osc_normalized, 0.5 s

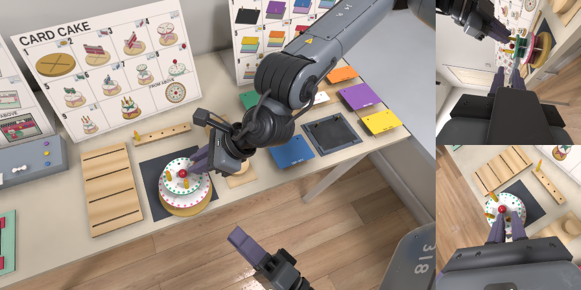R 408 -87 139, 47 36 -80, 61 -79 0, 18. L 243 -28 121, 100 -6 -1, -1 1 -100, 20. Base. Camera 231 82 646, 30 -41 -86, -75 -65 5

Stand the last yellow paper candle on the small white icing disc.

[0.271, 0.013, 0.231, 0.000, 0.000, 0.000, 0.49, 0.000, 0.000, 0.000, 0.000, 0.000, 0.000, 0.58, 0.000, 0.000, 0.000]
